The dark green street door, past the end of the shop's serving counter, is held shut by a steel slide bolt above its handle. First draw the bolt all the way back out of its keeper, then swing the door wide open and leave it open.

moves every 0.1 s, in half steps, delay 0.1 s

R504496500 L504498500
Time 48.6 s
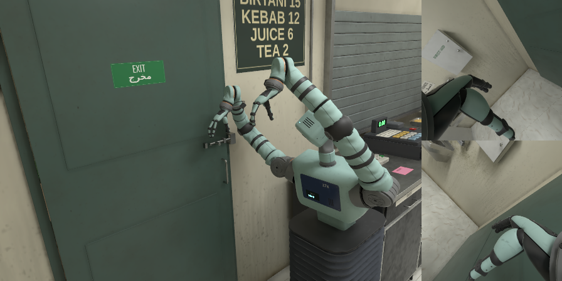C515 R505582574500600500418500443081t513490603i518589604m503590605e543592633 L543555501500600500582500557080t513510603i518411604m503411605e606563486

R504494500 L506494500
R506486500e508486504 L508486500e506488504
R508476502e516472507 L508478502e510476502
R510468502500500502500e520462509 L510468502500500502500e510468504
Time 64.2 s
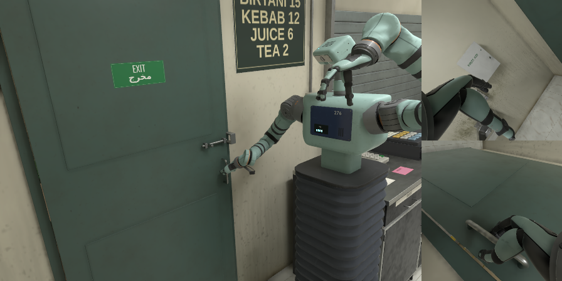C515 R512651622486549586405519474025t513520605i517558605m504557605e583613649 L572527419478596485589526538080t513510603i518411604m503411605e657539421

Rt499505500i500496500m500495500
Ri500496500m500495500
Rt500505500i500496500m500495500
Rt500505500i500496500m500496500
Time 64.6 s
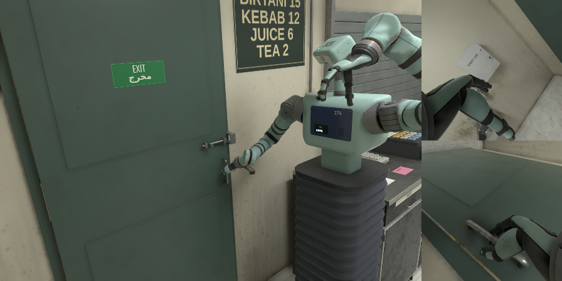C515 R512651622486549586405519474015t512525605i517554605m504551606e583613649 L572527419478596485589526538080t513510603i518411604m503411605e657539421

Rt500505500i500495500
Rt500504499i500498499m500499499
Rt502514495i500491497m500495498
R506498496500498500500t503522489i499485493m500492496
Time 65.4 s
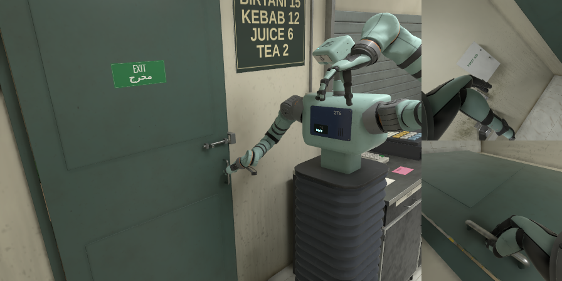C515 R514651618481549585406517470000t514541600i516548604m503540602e584613649 L572527420478596485589526538080t513510603i518411604m503411605e657539421

R536496435496480512500t502513493i501485494m501497499
R540494425494478514500t502510495i501487495m501498500e502508492
R541494421494476514500t501508497i500490496m500499500
R536496427494476512500t500505498i499492497m500500501
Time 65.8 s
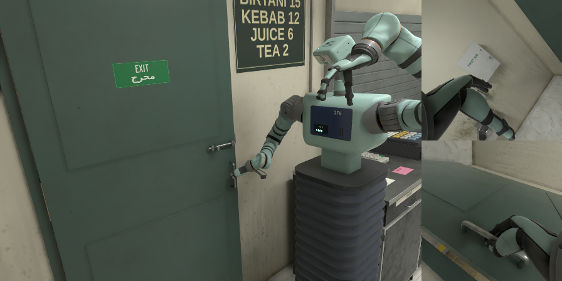C515 R522651604464550579411507455000t514541600i518546604m504540602e586615647 L573527420478596485589526538080t513510603i518411604m503411605e657539421

R530498435494478512500t500502500i500494498m500501501
R526500445494482510500t499491503i501501501m500507502
R521500455494484508500t499491503m500509503e490508488
R517498461494486506500e486506492
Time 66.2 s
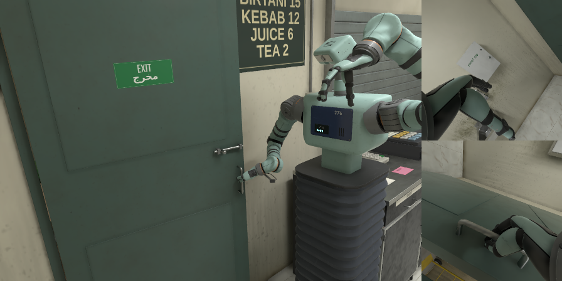C515 R528651589448549570419497442000t513537602i518547605m504543604e586618644 L573528419478596485589526538080t513510603i518411604m503411605e657539421

R513498466494488506500
R511500472496490504500
R509498478498492504500
R506498486498494502500m500499500
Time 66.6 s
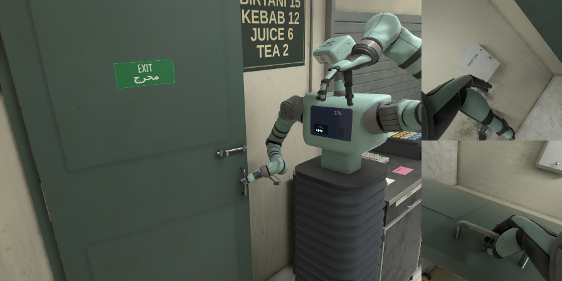C515 R530651581440549563424492435004t513531604i518548605m504548605e584620641 L572527419478596485589526538080t513510603i518411604m503411605e657539421

R504498494
R502498498t500500501
hold
hold
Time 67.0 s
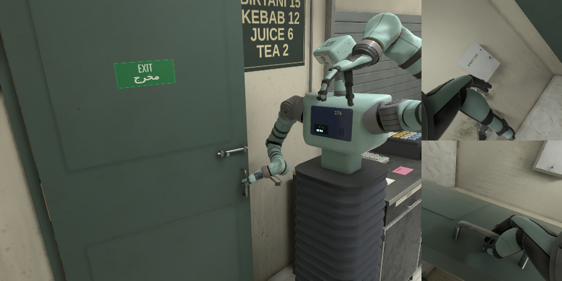C515 R531651579439549562426491434004t513531604i518548605m504547605e583621641 L573527419478596485589526538080t513510603i518411604m503411605e657539421

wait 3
R500498502t500500499
R498498504
hold
Rt500499500
hold
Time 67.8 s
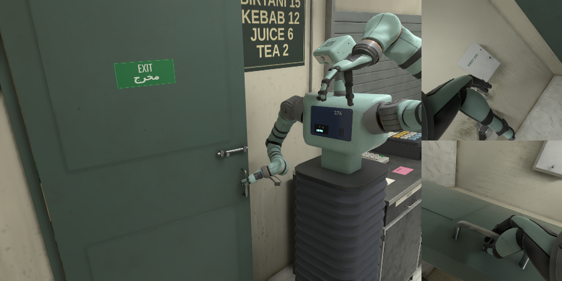C515 R530651580439549562426491434003t513532604i518548605m504547605e583620641 L573527419478596485589526538080t513510603i518411604m503411605e657539421

hold
R504498492498502502500t500492501i500506500m500507500
R508498486496502504500t500484500i500512500m500512500
R506496490t500484500i500515500m500515500
Rt500490500
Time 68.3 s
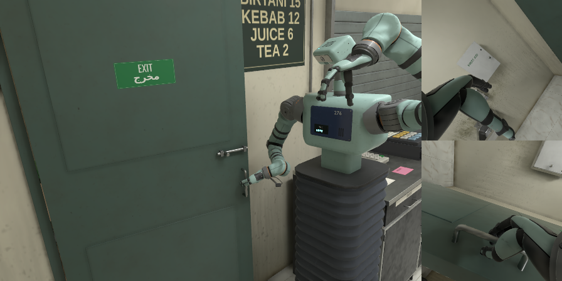C515 R531651578439549562425489435021t513522604i518556605m504555605e584622639 L573527419478596485589526538080t513510603i518411604m503411605e657539421

hold
R502500500
R506506496498496502500
R510514490498492502500
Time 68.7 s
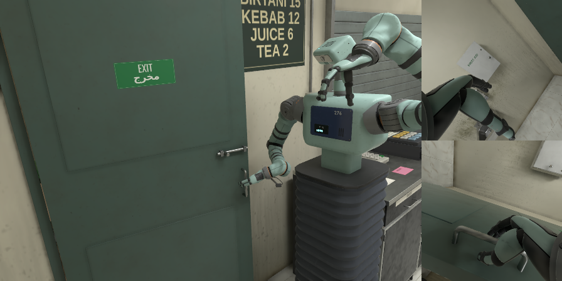C515 R531652577438550561425488434036t513515605i518564605m504563605e584622639 L573527419478596485589526538080t513510603i518411604m503411605e657539421

R521528479498482502500
R531540471496474502500
R541542483492472506500e483484515
R550538502486472510500e489474528
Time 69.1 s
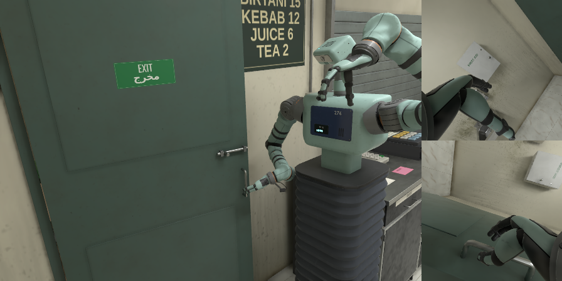C515 R536659572429549550436485424036t513515605i518564605m504563605e583622639 L573527419478596485589526538080t513510603i518411604m503411605e657539421

R557530520478472511500e501468538
R559524534474474511500e509466540
R553518542476478511500e511468538
R540508549478482513500e513468534
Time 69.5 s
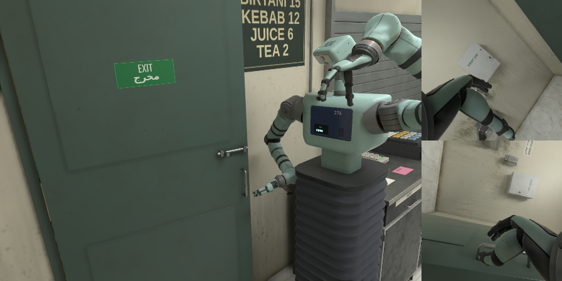C515 R548665575417548526455467417036t513515605i518564605m504563605e582615646 L573527419478596485589526538080t513510603i518411604m503411605e657539421

R514490568483492521500e513466534
R485474588489502530500e515462536
R473468595489506534500e517462533
R473466597489506536500e519466527
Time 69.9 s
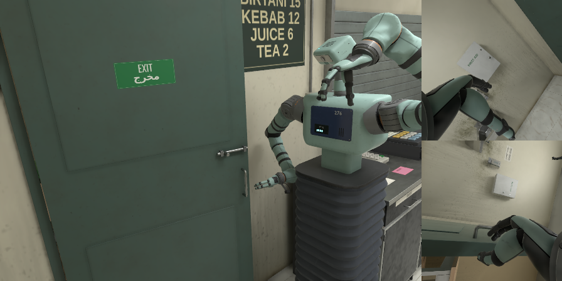C515 R549663591408535517466450420036t513515605i518564605m504563605e585607654 L573527419478596485589526538080t513510603i518411604m503411605e657539421

R471466597489506538500e523472523
R467466589489504536500e521482517
R450466550487500534500
R430468508485496532500
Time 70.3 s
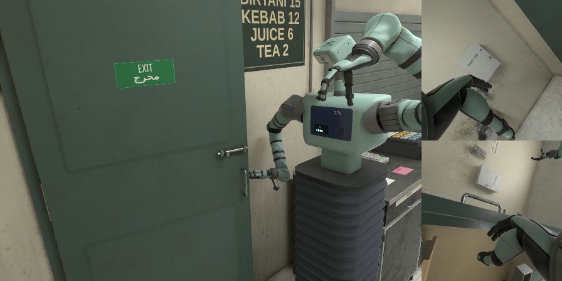C515 R542655611402512516481436426036t513515605i518564605m504563605e589601660 L573527420478596485589526538080t513510603i518411604m503411605e657539421

R420470483485494528500
R427472474485494524500
R447480476489494516500
R468488485494496508500
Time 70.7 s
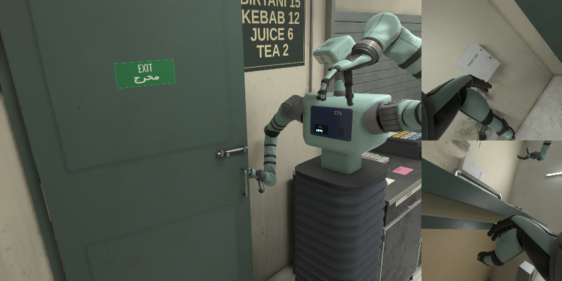C515 R526648607401493510498425433036t513515605i518564605m504563605e585605656 L572527419478596485589526538080t513510603i518411604m503411605e657539421

R488492494
hold
R502496502500500502500
hold
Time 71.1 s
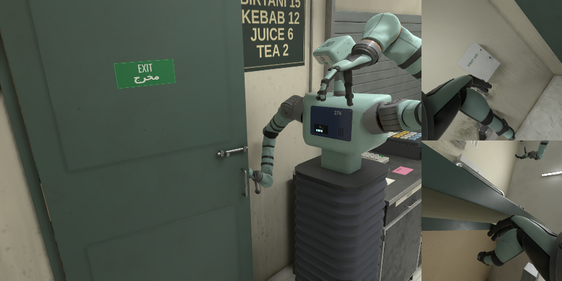C515 R523647606401491509501424435036t513515605i518564605m504563605e582606654 L573527419478596485589526538080t513510603i518411604m503411605e657539421

R500498500500500500500
hold
hold
R506496490
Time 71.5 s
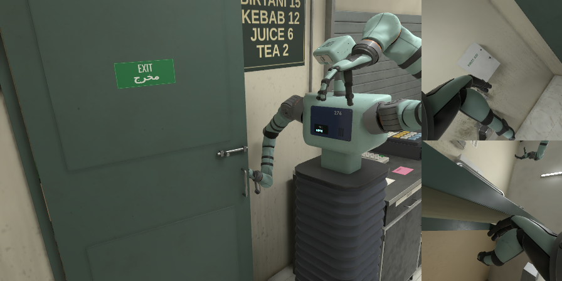C515 R523648606401491509501424435036t513515605i518564605m504563605e582606654 L573527419478596485589526538080t513510603i518411604m503411605e657539421

R511496480
R513496474498498498500
R515496468498496498500e490504494
R519494457498494498500
